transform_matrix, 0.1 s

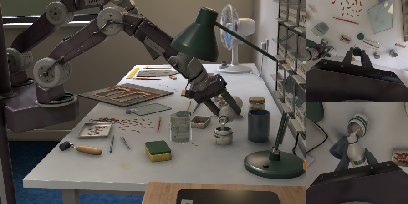R 503 -608 82, 58 -26 -77, -29 82 -49, 54. L 455 -258 257, 37 -32 -87, 66 75 0, 29. Camera -511 -1544 501, 57 78 -26, 80 -60 -4
right matrix: -0.764 -0.290 0.576 0.503 -0.509 0.820 -0.263 -0.608 -0.396 -0.494 -0.774 0.082; gripper: 0.054
left matrix: -0.653 0.663 0.366 0.455 0.580 0.748 -0.322 -0.258 -0.487 0.002 -0.873 0.257; gripper: 0.029

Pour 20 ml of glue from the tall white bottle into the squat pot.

right matrix: -0.764 -0.290 0.576 0.503 -0.508 0.821 -0.260 -0.608 -0.398 -0.492 -0.775 0.082; gripper: 0.043
left matrix: -0.653 0.663 0.366 0.455 0.580 0.748 -0.322 -0.258 -0.487 0.002 -0.873 0.258; gripper: 0.018
